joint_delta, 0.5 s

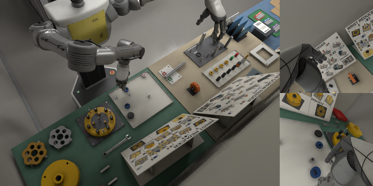R joints 116 20 -102 109 -89 89 -24, 439 17 61, 0 0 -100, 66 -75 0, 25, tips 14 22 134, 16 80 135, 7 47 80, -11 43 71. L joints 80 83 -34 110 88 -98 46, 591 382 405, 0 0 -100, -100 0 0, 104, tips 9 10 133, 25 -112 135, 7 -113 135, -11 -113 131. Torso joints 645. Base. Camera 915 -279 1025, -35 31 -88, 60 80 4

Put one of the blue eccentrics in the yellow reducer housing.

R479470479479477496518501t500500500i500500500m499500500r500500501 B500500500
